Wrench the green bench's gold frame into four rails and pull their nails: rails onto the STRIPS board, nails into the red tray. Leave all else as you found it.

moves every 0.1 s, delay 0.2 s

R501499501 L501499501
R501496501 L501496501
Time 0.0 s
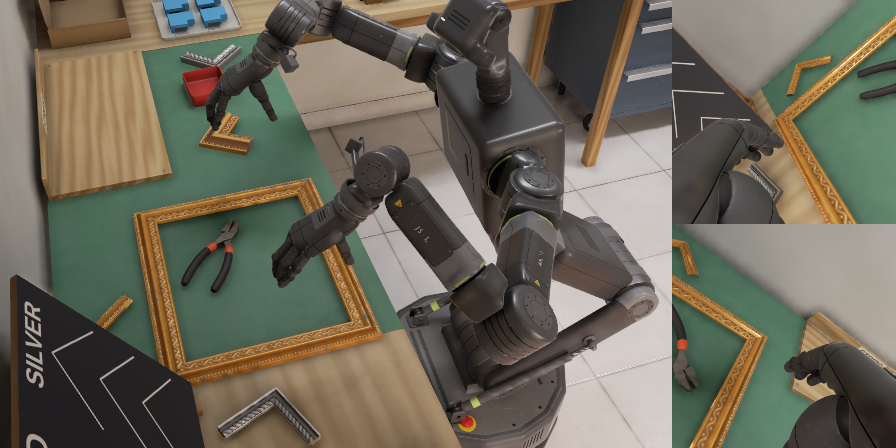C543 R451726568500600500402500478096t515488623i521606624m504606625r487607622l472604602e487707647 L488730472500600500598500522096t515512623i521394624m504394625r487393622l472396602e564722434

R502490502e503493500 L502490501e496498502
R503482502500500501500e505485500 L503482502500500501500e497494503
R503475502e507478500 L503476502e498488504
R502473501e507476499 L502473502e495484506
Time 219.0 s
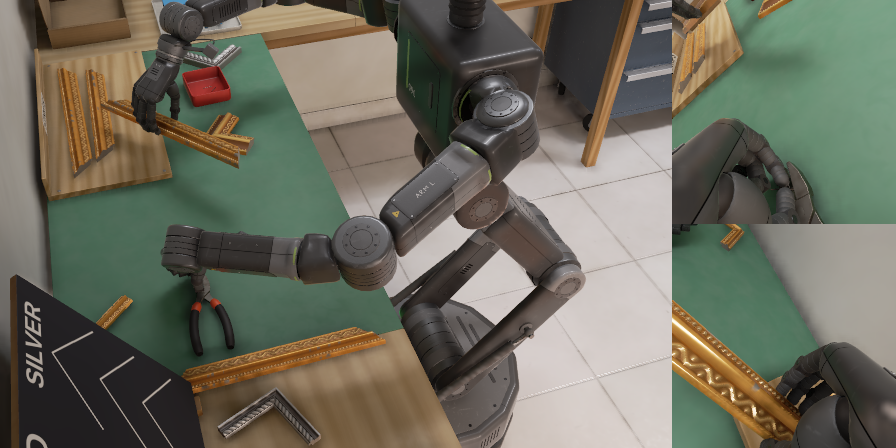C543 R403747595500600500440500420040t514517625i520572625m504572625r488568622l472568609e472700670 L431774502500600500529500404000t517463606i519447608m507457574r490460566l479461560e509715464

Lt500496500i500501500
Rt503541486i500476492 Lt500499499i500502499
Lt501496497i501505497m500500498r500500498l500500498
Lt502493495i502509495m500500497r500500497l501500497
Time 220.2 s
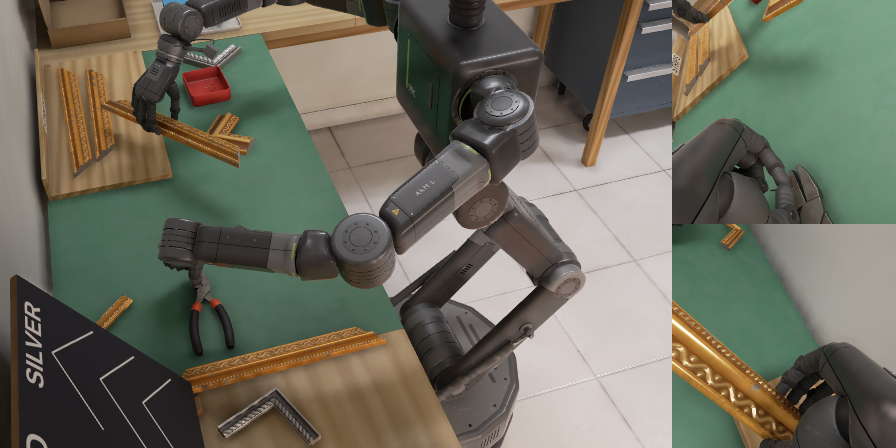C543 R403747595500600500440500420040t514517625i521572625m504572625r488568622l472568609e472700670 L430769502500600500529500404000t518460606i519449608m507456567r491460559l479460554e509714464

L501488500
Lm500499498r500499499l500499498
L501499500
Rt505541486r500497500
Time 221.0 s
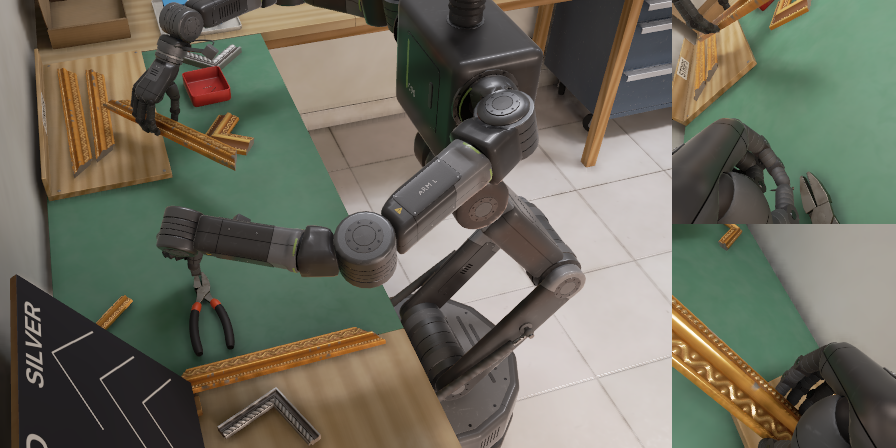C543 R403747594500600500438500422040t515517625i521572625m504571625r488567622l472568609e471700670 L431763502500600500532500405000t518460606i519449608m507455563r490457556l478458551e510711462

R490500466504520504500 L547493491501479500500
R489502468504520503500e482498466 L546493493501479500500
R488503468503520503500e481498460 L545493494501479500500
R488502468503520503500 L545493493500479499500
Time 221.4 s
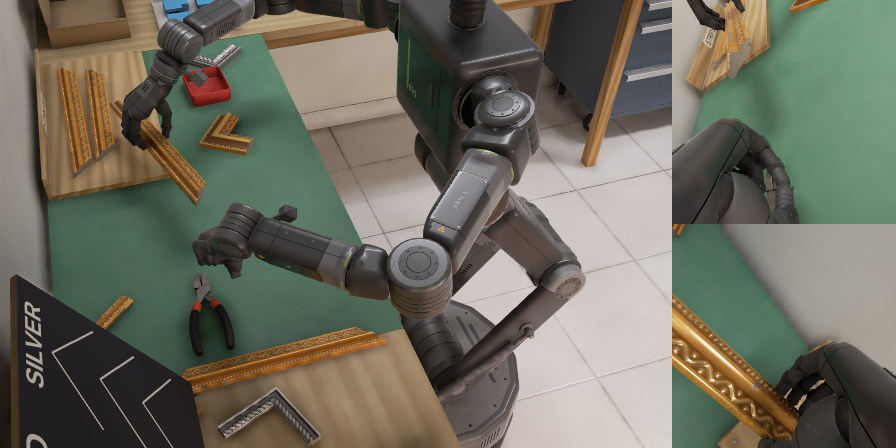C543 R398748581497600506419501441040t516517625i521572625m504571625r488567622l472568609e465700660 L449761497499600500558500419000t518460606i519449608m507455563r490457556l478458551e529709445

R489501471503518503500 L542493494500480499500
R494500482502511502500 L526496497501488500500
hold
L500499501
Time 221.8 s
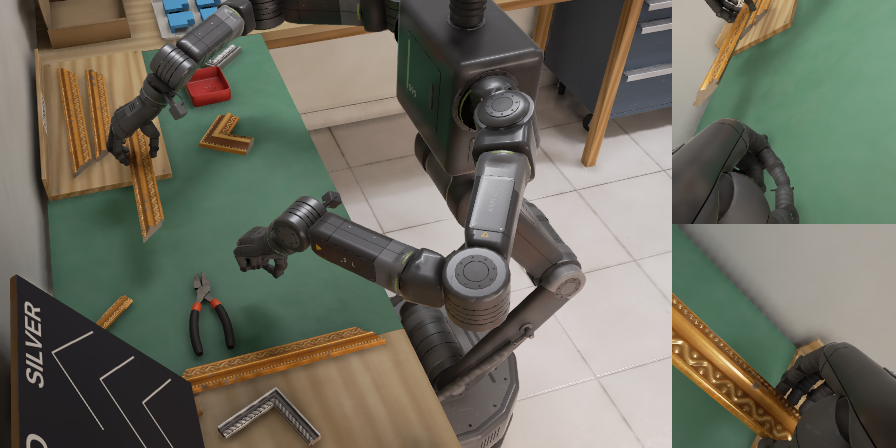C543 R393749568496599512406500465040t516517625i521572625m504571625r488567622l472568609e457700643 L467759494499600500579500439000t518460606i519449608m507455563r490457556l478458551e548705436

L499498502500500499500
hold
hold
hold
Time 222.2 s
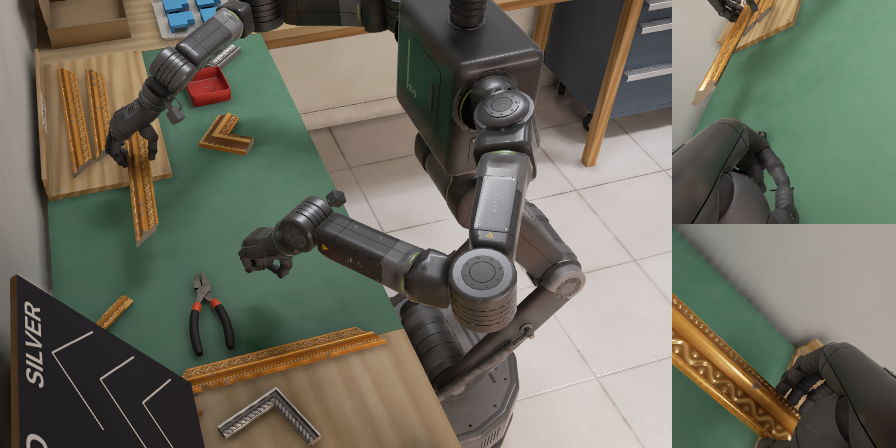C543 R392750568496599512406500466040t516517625i521572625m504571625r488567622l472568609e457700640 L467759494500600500580500440000t518460606i519449608m507455563r490457556l478458551e550705435

hold
R501499502t502541486
R500499502
R500499502 L501499501
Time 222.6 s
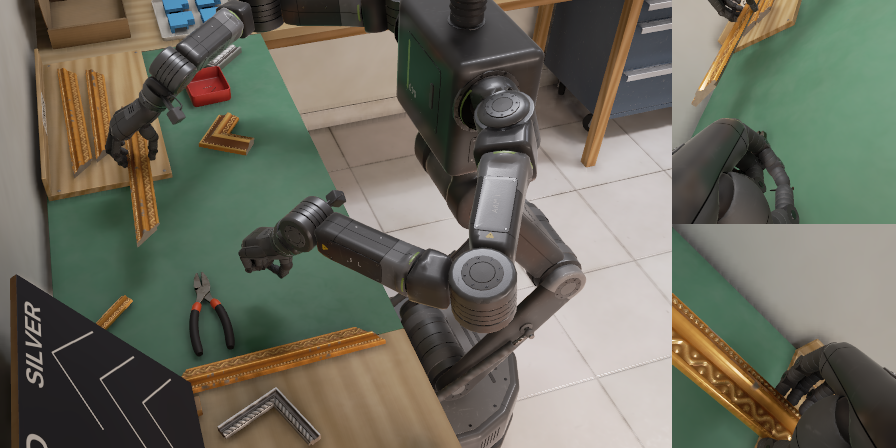C543 R393749568496599512406500466040t516517625i521572625m504571625r488567622l472568609e457700640 L467759494500600500580500440000t518460606i519449608m507455563r490457556l478458551e550705435

hold
hold
hold
B500497500
Lt500491495i502510493 B500490500
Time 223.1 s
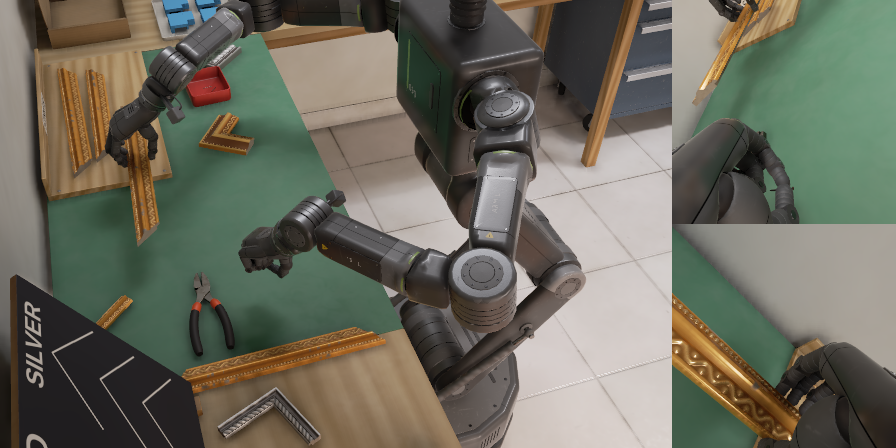C543 R392750568496599512406500466040t516517625i521572625m504571625r488567622l472568609e457700641 L467759494500600500580500440000t518460606i519449608m507455563r490457556l478458551e550705435

B500480500
L500499504499500500500 B500469500
Lt501491495i501508495 B499460499
B499452499
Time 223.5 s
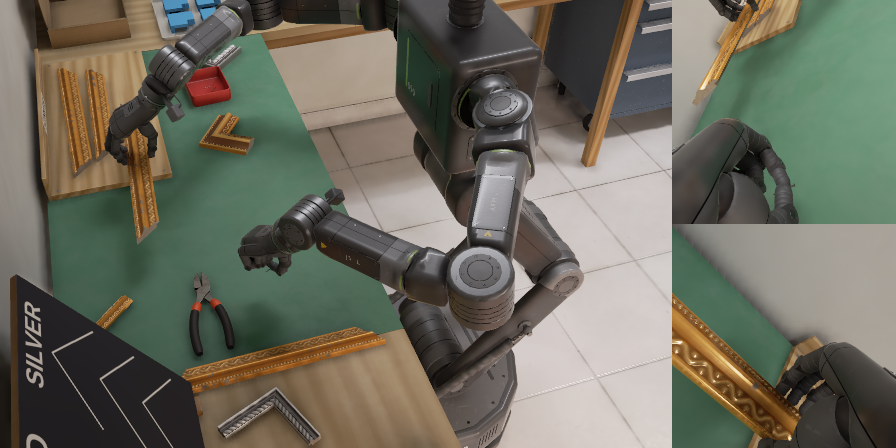C543 R392749571496599512406500466040t516517625i521572625m504571625r488567622l472568609e456700645 L466759497500600501580501440000t517459606i520450607m507455563r490457556l478458551e549705439

B500445499
B500440499
Li501508495 B499438499
B499436499
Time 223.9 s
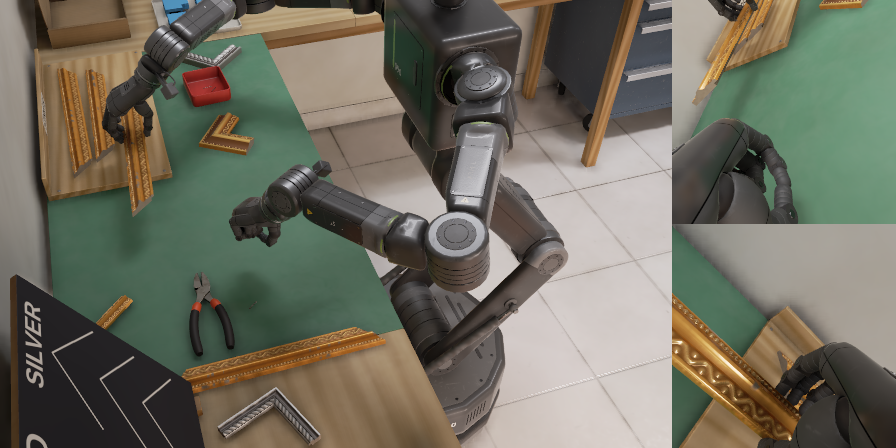C543 R385750592496599512406500466040t516517625i521572625m504571625r488567622l472568609e450700664 L460759518500600500580500439000t517459606i520450607m507455563r490457556l478458551e542705458

Lt501495498i500504498m500499498r499499498l500499499 B500437500
Lt501499499i500500499m500499500r499500500l501500500 B500439500
Lm500500503r500501502l501501502 B499442499
Rt501541486 Li501501499m500501504r500502504l501502503 B499447499
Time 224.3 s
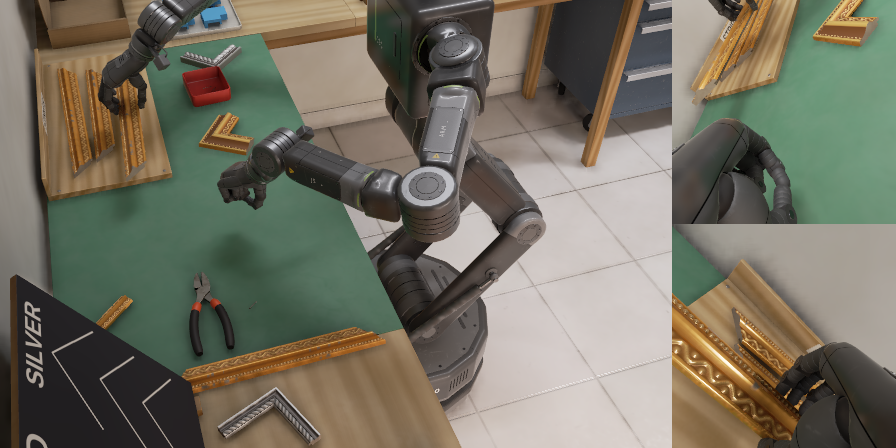C543 R377750619496599512406500466040t516517625i521572625m504571625r488567622l472568609e442700691 L452759544500600500580500439000t516459606i519450607m507455562r490456555l478458550e534705485

Li501501499m500501504r500501504l500501503 B500454499
B500461500
Ll501500501 B500470500
L501499498t501499499m500500501l501500501 B500480500
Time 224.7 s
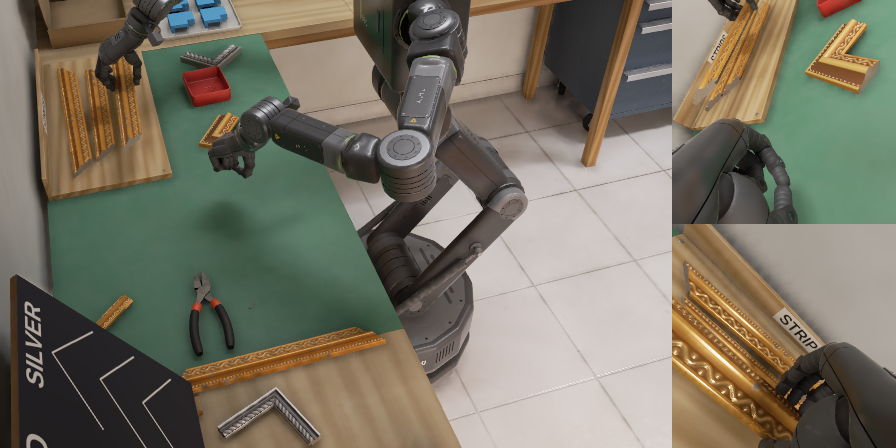C543 R370750642496599511406500466040t515517625i521572625m504571625r487567622l472568609e435700713 L445759567500600500579500439000t517460606i520448607m507456566r490458559l478459553e527705507

Lr500501501 B500490499
hold
hold
hold
